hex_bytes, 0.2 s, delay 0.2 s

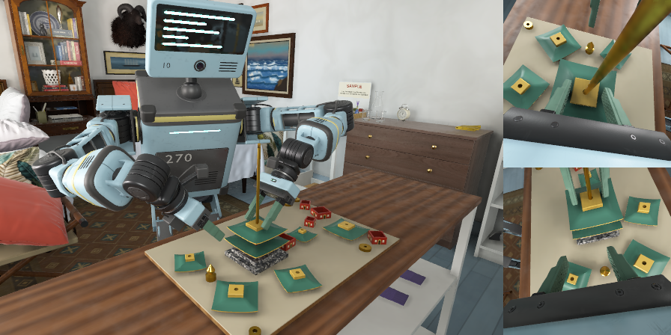R -93 351 661, 49 75 45, 68 0 -74, 65. L 22 361 732, -50 74 -45, -67 0 74, 52. Base. Camera 477, 1 29 96, 100 -2 0

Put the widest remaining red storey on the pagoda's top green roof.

80080080080080080068675E80D67F7E080582C6F6800800800
